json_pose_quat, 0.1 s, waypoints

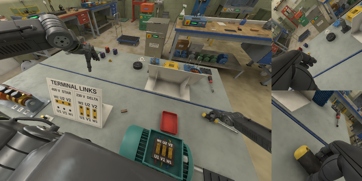R 582 -418 14, -5 1 -100, 99 -13 -5, 28, tips 11 17 107, 19 59 106, 3 56 107, -10 53 101, -23 54 92. L 443 369 404, 0 0 -100, -98 -21 0, 81, tips 13 10 103, 18 -89 104, 3 -90 105, -11 -90 102, -24 -88 86. Base. Camera 126 26 679, 61 21 -77, 33 -94 0
{"right": {"position": [0.582, -0.418, 0.014], "rotation": [0.020, -0.750, -0.661, 0.016], "gripper": 0.028, "thumb": [0.011, 0.017, 0.107], "index": [0.019, 0.059, 0.106], "middle": [0.003, 0.056, 0.107], "ring": [-0.010, 0.053, 0.101], "little": [-0.023, 0.054, 0.092]}, "left": {"position": [0.443, 0.369, 0.404], "rotation": [0.000, 0.777, -0.629, 0.000], "gripper": 0.081, "thumb": [0.013, 0.010, 0.103], "index": [0.018, -0.089, 0.104], "middle": [0.003, -0.090, 0.105], "ring": [-0.011, -0.090, 0.102], "little": [-0.024, -0.088, 0.086]}, "base": [0.000, 0.000, 0.000]}

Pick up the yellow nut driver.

{"right": {"position": [0.581, -0.418, 0.013], "rotation": [0.015, -0.750, -0.661, 0.022], "gripper": 0.026, "thumb": [0.010, 0.019, 0.107], "middle": [0.003, 0.057, 0.107], "ring": [-0.010, 0.052, 0.101]}, "left": {"position": [0.443, 0.370, 0.404], "rotation": [0.003, 0.776, -0.630, -0.001]}, "base": [0.001, 0.000, 0.000]}
